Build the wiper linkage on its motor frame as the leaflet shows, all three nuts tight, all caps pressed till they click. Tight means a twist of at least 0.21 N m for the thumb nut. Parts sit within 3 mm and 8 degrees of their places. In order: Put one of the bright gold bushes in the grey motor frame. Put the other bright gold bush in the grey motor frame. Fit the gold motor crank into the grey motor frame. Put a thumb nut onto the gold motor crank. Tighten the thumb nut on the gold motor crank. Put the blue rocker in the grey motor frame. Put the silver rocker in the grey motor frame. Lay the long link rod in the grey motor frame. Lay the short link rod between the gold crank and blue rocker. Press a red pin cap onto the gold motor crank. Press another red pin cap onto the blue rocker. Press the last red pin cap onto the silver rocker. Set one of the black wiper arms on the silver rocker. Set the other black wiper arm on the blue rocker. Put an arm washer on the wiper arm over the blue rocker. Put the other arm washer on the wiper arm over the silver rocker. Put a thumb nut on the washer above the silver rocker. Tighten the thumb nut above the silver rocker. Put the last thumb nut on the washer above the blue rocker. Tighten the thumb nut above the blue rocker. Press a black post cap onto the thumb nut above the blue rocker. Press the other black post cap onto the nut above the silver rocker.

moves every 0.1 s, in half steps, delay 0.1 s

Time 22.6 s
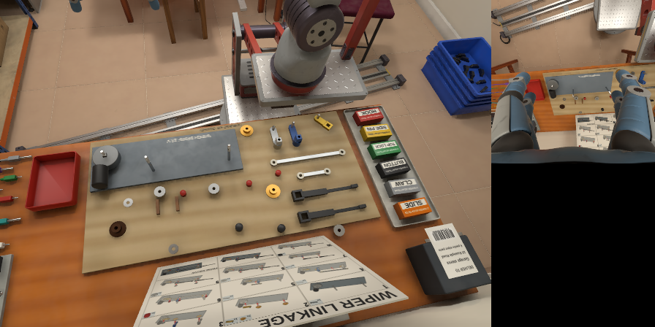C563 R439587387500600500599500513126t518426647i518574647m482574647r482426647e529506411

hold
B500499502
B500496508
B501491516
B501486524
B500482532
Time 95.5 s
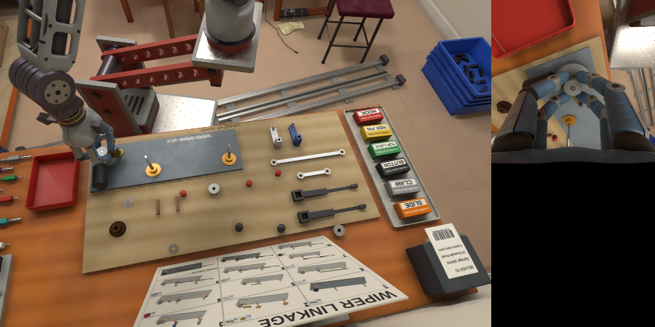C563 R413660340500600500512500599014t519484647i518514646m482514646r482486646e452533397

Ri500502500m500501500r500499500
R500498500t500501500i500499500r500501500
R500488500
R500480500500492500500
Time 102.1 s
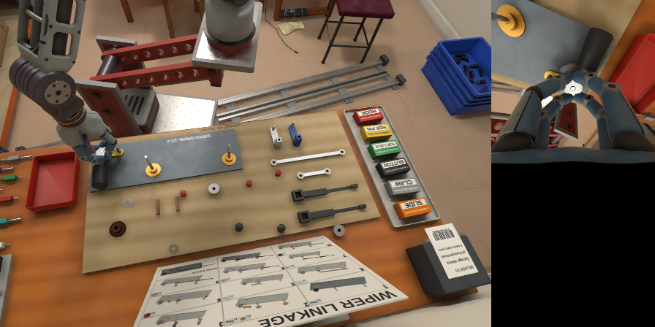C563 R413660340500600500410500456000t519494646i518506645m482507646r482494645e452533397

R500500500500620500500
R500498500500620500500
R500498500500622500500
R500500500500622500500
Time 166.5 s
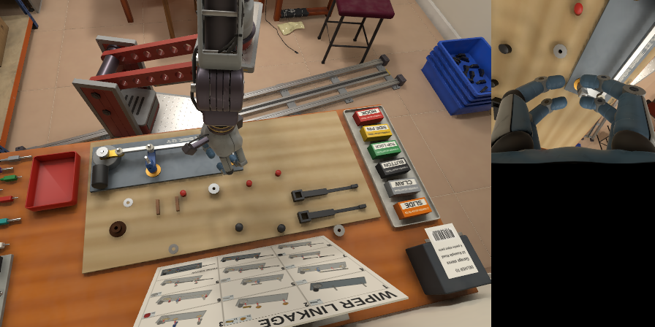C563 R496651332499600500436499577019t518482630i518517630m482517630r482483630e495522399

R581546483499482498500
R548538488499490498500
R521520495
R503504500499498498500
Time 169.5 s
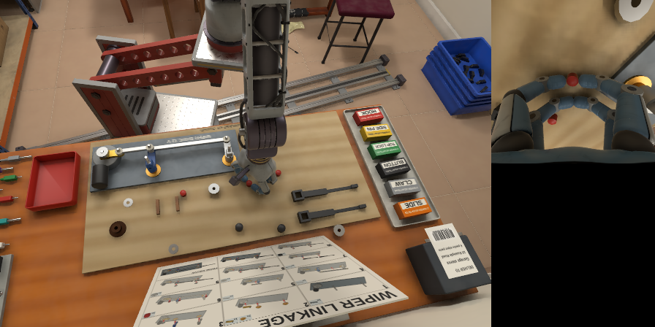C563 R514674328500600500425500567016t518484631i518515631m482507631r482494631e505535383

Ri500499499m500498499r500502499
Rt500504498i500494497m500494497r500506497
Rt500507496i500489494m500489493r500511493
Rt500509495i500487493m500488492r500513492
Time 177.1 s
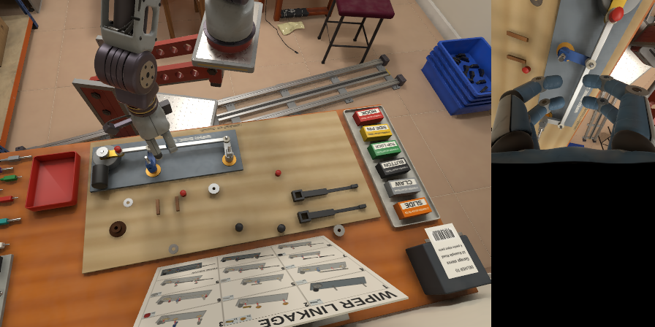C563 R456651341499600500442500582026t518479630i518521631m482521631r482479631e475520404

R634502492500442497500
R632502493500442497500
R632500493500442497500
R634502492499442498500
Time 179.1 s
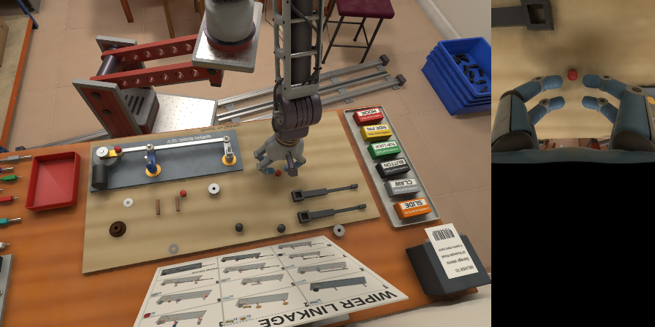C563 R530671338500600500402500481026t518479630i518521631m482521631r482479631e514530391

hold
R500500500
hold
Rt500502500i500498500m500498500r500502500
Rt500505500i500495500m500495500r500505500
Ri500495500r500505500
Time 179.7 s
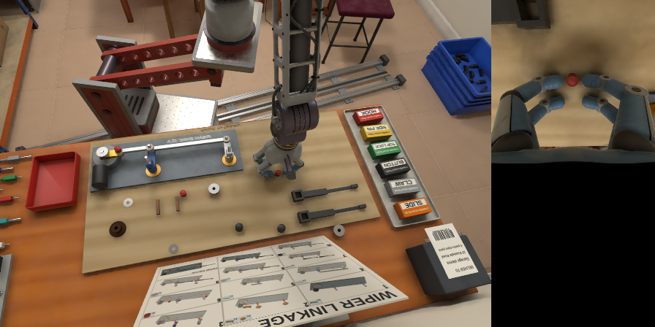C563 R530674338500600500402500481024t518480630i518520631m482520631r482480631e515533388

Rt500504500i500495500m500495500r500505500
Rt500503500i500495500m500495500r500505500
Ri500495500m500495500r500505500
Rt500500501i500499500m500495500r500505500
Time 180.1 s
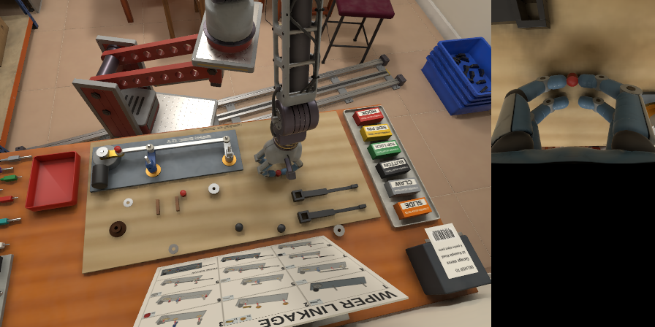C563 R530674338500600500402500481014t518484631i518514631m482514631r482486631e515533388

Rt500498500i500500499m500495500r500505500
Rm500495500r500505500
Rm500495500r500505500
Rm500495500r500505500
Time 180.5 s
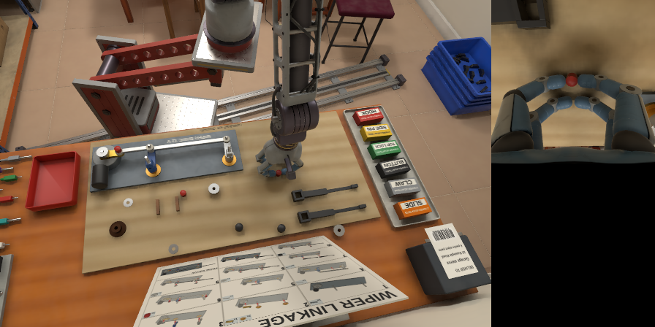C563 R530674338500600500402500481016t518483631i518514631m482508631r482492631e515532388

Rt500505498i500495498m500496498r500504497
Rt500509496i500490495m500492494r500508494
Rt500502500i500499500m500499499r500502499
Rt500503499i500496498m500495498r500506498
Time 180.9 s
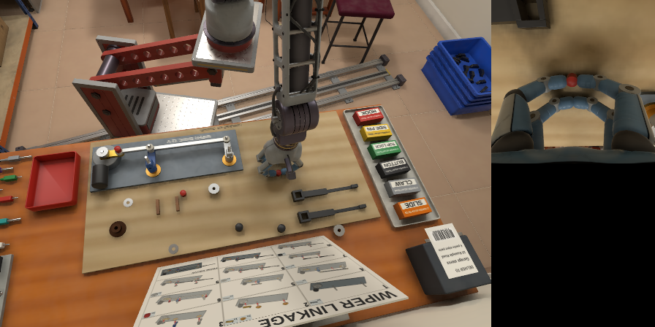C563 R530674338500600500402500481011t518485630i518513630m482506630r482494630e515533388

Rt500506497i500491495m500490495r500510495
R500498500t500508496i500487493m500487492r500513492
R500490500i500488493
R497476502t500508496i500487494m500486492r500513492
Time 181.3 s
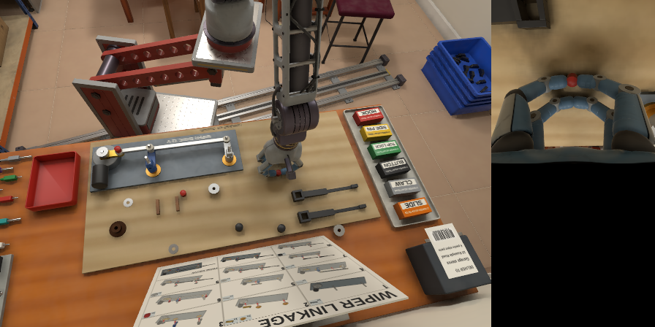C563 R530674338500600500402500481011t518486630i518512630m482506630r482495631e515532388

R482454505
R460436509r500513492
R430426512i500488493
R409426517
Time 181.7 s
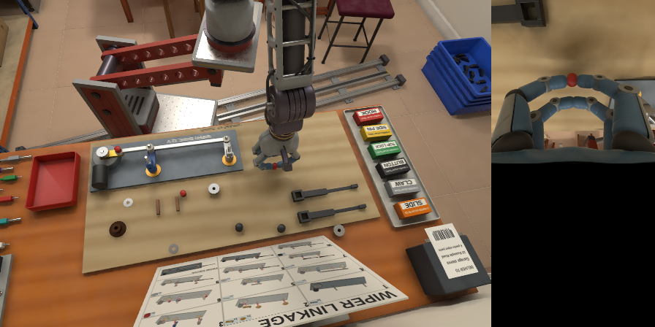C563 R525663339500600500402500481011t518486630i518512630m482505630r482495631e511527394

R393434521
R386448521
R380466523
R377480523
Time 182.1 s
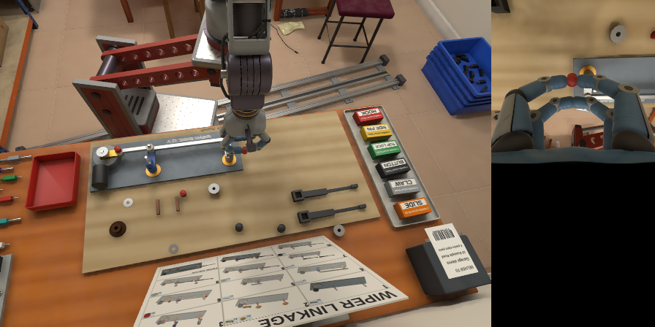C563 R503651343501600499402501481011t518486630i518512630m482505630r482495631e499518405

R375498524
R375510524
R375518524
R375522524
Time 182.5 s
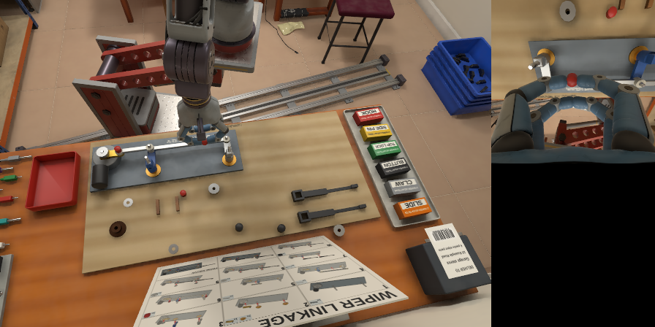C563 R477651348501600500402501481011t518486630i518512630m482505630r482495631e487516409

R375524524
R380524523
R398518518500502503500
R424514514
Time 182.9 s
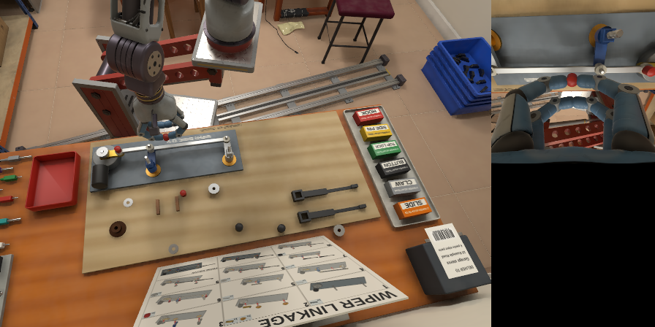C563 R452655353501600500402501482011t518486630i518512630m482505630r482495631e475518408

R460508506
R487504502
hold
hold
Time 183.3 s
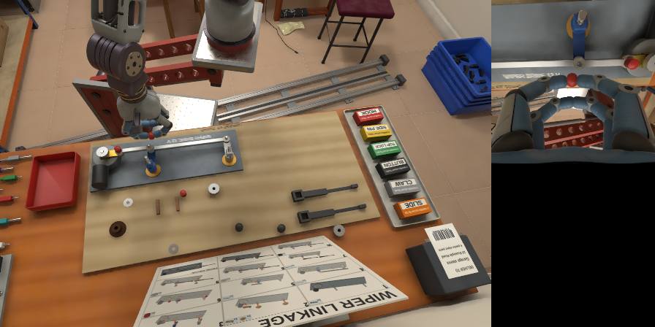C563 R444657355500600500402500482011t518486630i518512630m482505630r482495631e470520408

R492504486
R486508476
R487514478
R494514487
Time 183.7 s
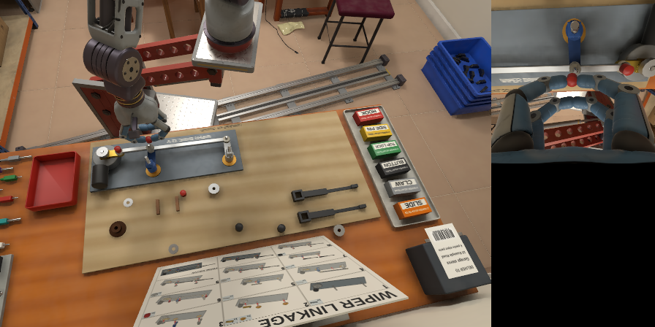C563 R442658351500600500402500482011t518486630i518512630m482505630r482495631e469521406

R498518494
R499520498
hold
R500504500
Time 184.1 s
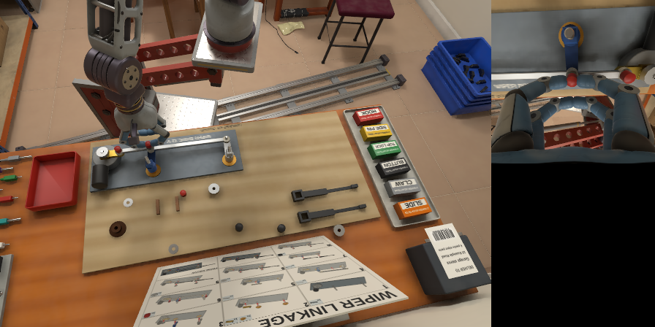C563 R442662350500600500402500482011t518486630i518512630m482505630r482495631e467523402

hold
hold
R500506500t500512493i500483489m500482488r500518487
R500510500t500513492i500481487m500481486r500520485
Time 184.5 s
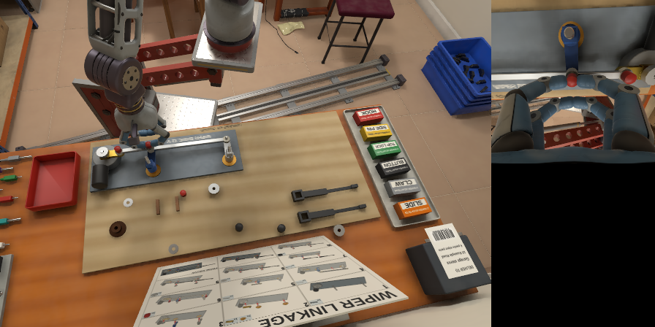C563 R442662350500600500402500482011t518486630i518512630m482505630r482495631e467524402

R500512500t500514492i500480487m500480486r500521485
R500512500
R500516500t500513493
R502516499i500480488
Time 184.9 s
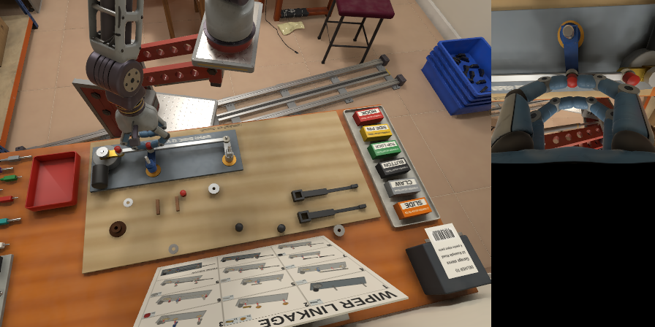C563 R442663350500600499402500482010t518487629i518512629m482505630r482495630e466524401

R502514499
hold
hold
R502502499
R502494499
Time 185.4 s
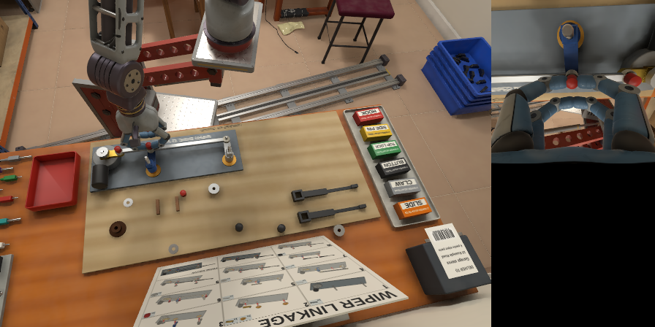C563 R442664350500600499402499482010t518487629i518512628m482505630r482495630e466525401

R500488500
R500486500
R500490500502498499500
hold
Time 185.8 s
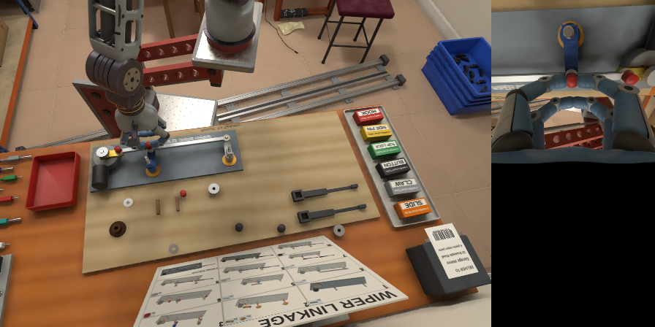C563 R442662350500600500402500482010t518486631i518512630m482505630r482495630e467524402

hold
R500500500t500511493i500485491m500484490r500516489
R500506500t500504498i500494498m500494497r500506497
Rt500499500i500499500m500499500r500501500
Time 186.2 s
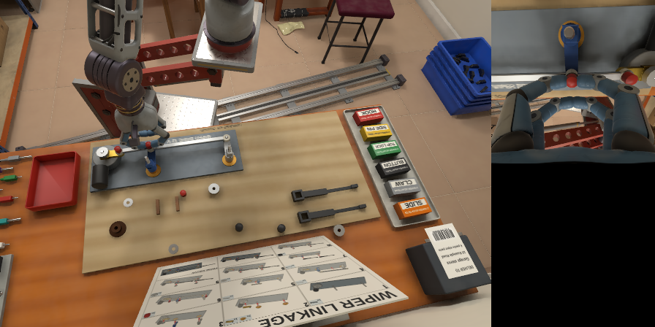C563 R442662350500600500402500482010t518487631i518512630m482505630r482495630e467524402

R502498499500502500500i500500499m500501500r500499500
R507470493500510500500i500500499
R516446481500524500500t500500499i500500499m500500499r500500499
R536442458500556500500t500497499i500502499m500503499r500498499
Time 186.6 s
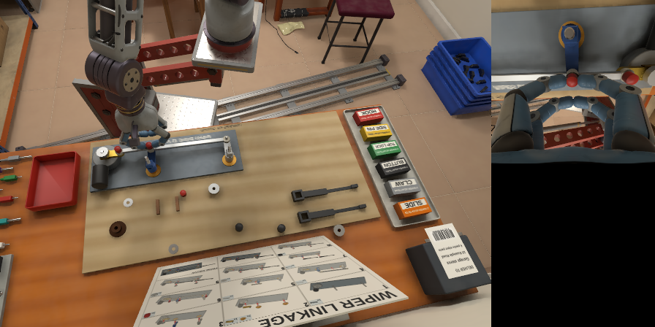C563 R442661350500600500401500484013t518485631i518514630m482507631r482493631e467523402

R557456436500586500500t500494500i500507501m500510500r500491500
R571476424500602500500t500492500i500510501m500513500r500486500
R573490422500608500500t500495500i500507501m500511500r500488500
R572512421500608500500t500499500i500503500
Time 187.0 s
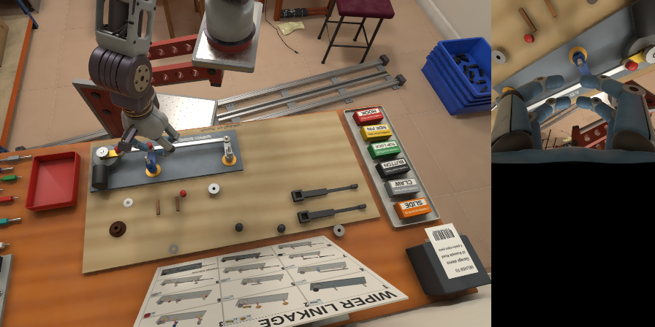C563 R453651338500600500407500537023t518480631i518519630m482514631r482486631e475522402

R572532421500608500500
R566546427499598498500i500499500
R554542441499582498500t500501500
R536528460500558500500
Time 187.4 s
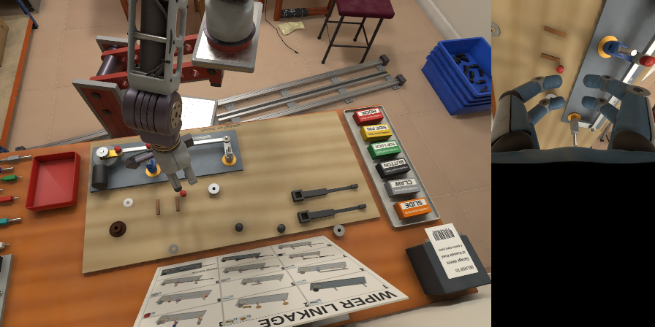C563 R467657322500600501457499590028t518478631i518522630m482520630r482479631e481529390

R518514480500528500500
R504504495497508500500
R500500500
hold
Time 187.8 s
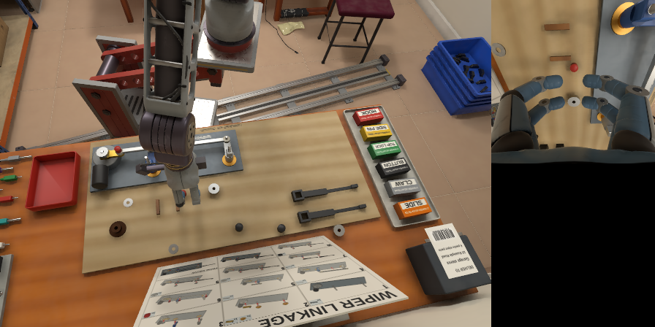C563 R472660317500600500482500598026t518479631i518521631m482521630r482479631e483533385

R501512502
R500540503
R498562504
R498566504
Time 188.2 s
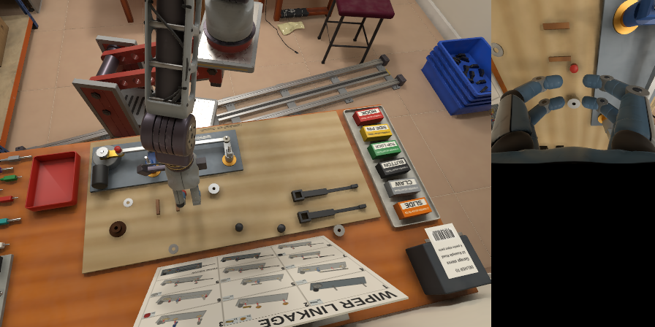C563 R472664317500600500482500598026t518479631i518521631m482521630r482479631e482534384

R498550501
R500526500
hold
hold
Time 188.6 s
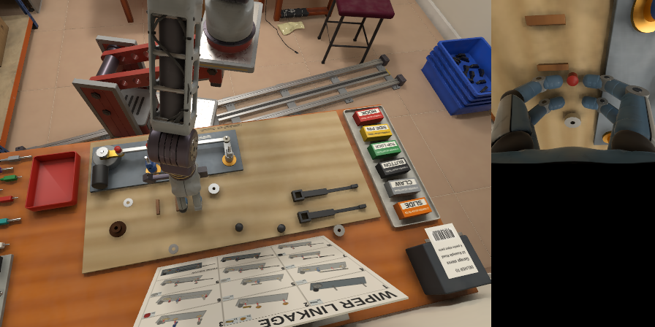C563 R472674317500600500482500598026t518479631i518521631m482521630r482479631e481540379

Rt500501500i500499500m500499500r500502500
Rt500505500i500495500m500495500r500505500
Rr500505500
Rt500504500i500495500m500495500r500505500
Rt500503500i500495500m500495500r500505500
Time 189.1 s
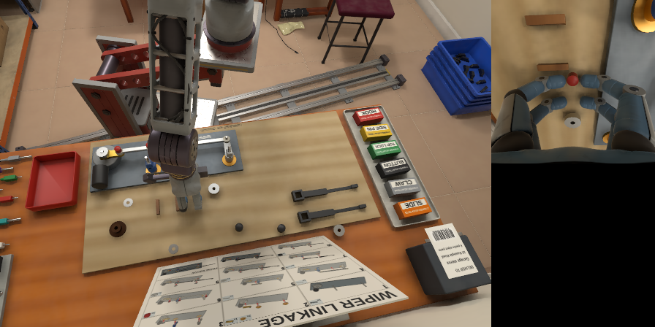C563 R472674317500600500482500598018t518483631i518517631m482517630r482483631e481540379

Rt500503500i500495500m500495500r500505500
Rt500503500i500495500m500495500r500505500
Rt500498500i500500499m500495500r500505500
Rt500498499i500501499m500495500r500505500
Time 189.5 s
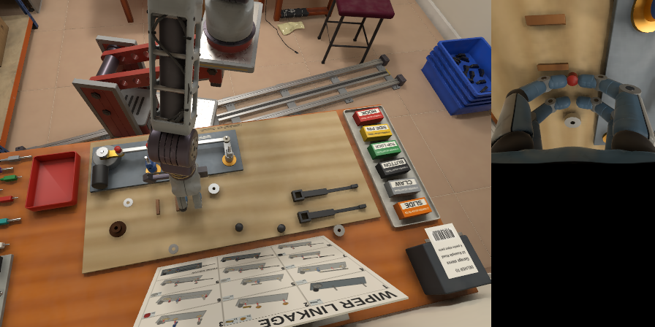C563 R472674317500600500482500598013t518485631i518514631m482511630r482489631e481540379

Rm500495500r500505500
Rm500495500r500505500
Rt500505499i500495498m500497498r500503498
Rt500508497i500490496m500493495r500508494
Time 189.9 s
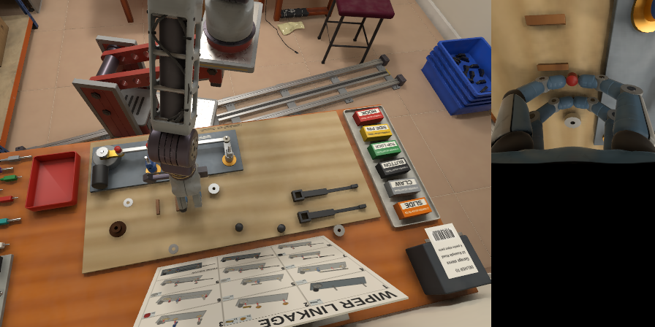C563 R472674317500600500482500598016t518483630i518515630m482507631r482493631e481540379

Rt500502500i500500501m500498499r500503499
Rt500503499i500497499m500495498r500505498
Rt500506497i500492495m500491495r500509495
Rt500508495i500487492m500487492r500513491
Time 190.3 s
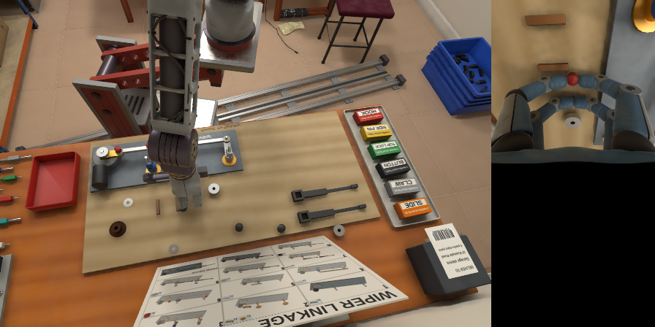C563 R472674317500600500482500598013t518486631i518514631m482506630r482494631e481540379

R500490500r500513492
R501478502500498500500t500508496m500487493r500513492
R507460520500482500500i500488494
R515448543500458500500
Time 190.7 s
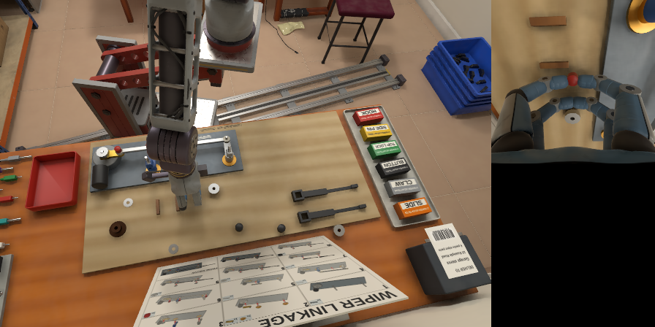C563 R472671318500600500480500598011t518487630i518513630m482505630r482494630e482538380

R528440571500430500500
R537444591501406502500
R542448605501392502500
R542454610502390499500
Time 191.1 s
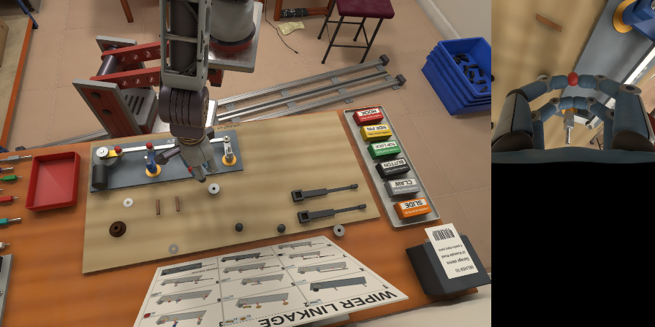C563 R478659333499600499432500573010t518487630i518513630m482505630r482494630e485526393

R541472611502390499500
R540496606502392499500
R535518588503410500500
R526528565503434500500
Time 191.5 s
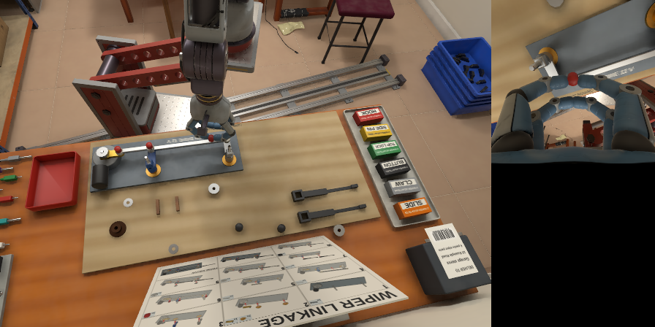C563 R487655356500600499400500505010t518487630i518513630m482505630r482494630e490516410

R512522535502462499500
hold
R500502500
hold
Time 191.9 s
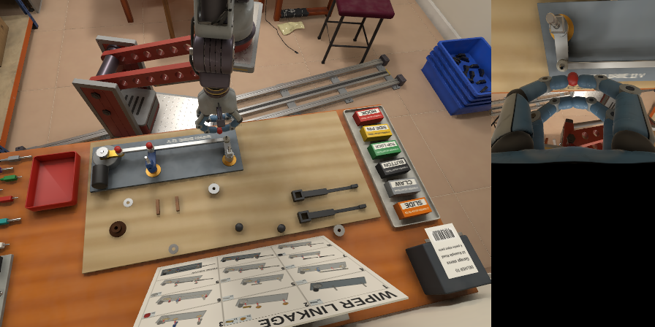C563 R489659362500600500402500482010t518487630i518513630m482505630r482494630e491515411

R502500499
R514504495
R526508492
R526514492
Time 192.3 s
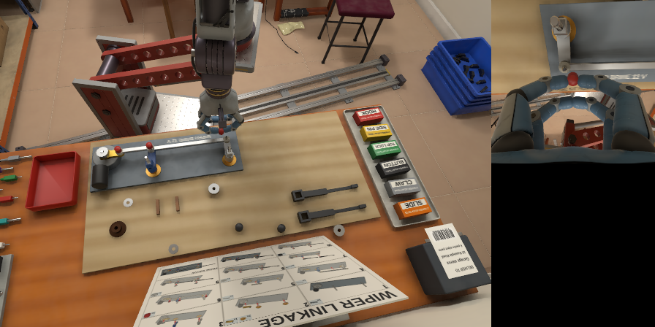C563 R491659362500600500402500482010t518487630i518513630m482505630r482494630e492515411

R515516494
R506518498
R502518499
R500514500
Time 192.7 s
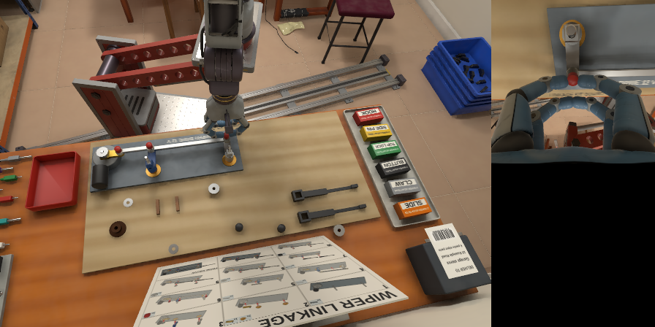C563 R494663361500600500402500482010t518487630i518513630m482505630r482494630e494517407

hold
hold
hold
R500504500t500509495i500485492m500486491r500516490
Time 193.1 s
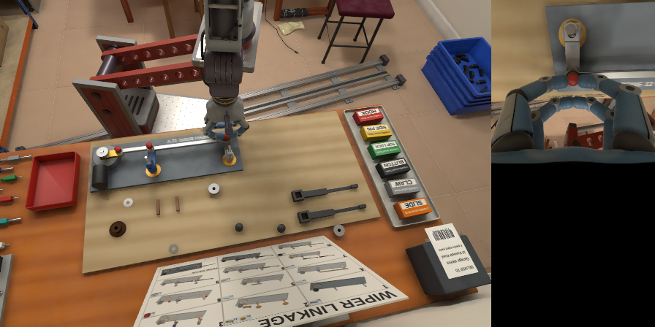C563 R494664361500600500402500482010t518487630i518513630m482505630r482494630e494518405

R500510500t500512493i500481488m500481487r500520486
R500512500i500480488m500481486
R500514500t500513493m500480486r500521486
R500516500
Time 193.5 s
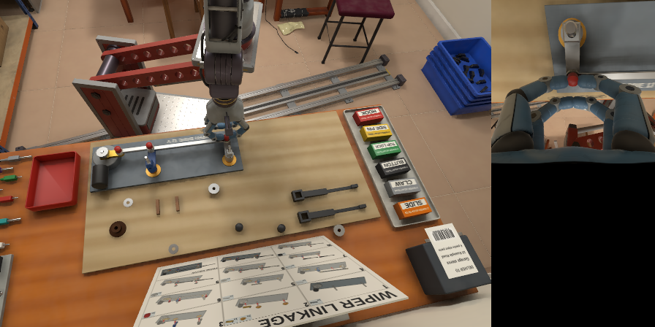C563 R494665361500600500402500482010t518487629i518513629m482505630r482495630e494518405

R500518500
Rt500513493r500520485
hold
hold
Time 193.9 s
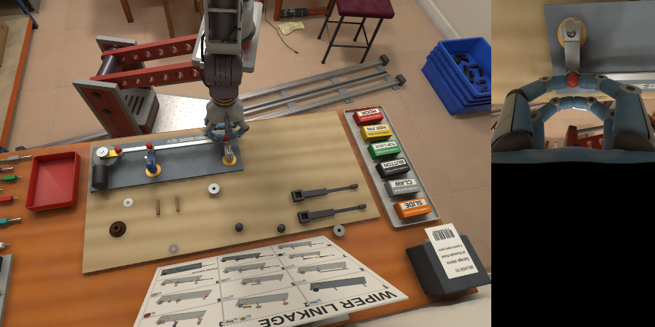C563 R494666361500600499402500482010t518487629i518514628m482505630r482495631e494519404

R502504499
R502494499
R500490500
R499488498
R500490500
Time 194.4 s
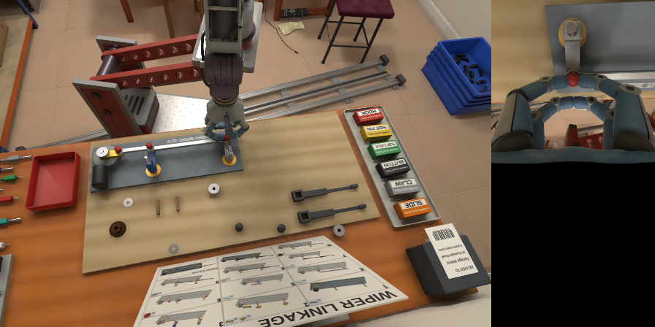C563 R494665361500600499402500482010t518488630i518513630m482505630r482495631e494518405

hold
hold
hold
R500502500t500507496i500489494m500489493r500511493
R500508500t500500499i500499500m500499500r500501500
